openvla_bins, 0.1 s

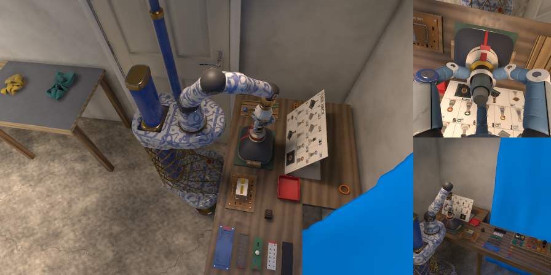R 271 -67 1353, -5 54 84, 52 -70 49, 42, tips 0 -29 133, 24 13 132, -27 15 133. Base. Camera 1366, -8 -53 -84

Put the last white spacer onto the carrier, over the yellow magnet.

128 128 129 127 128 126 49 128 128 128 128 128 128 128 128 128 128 128 128
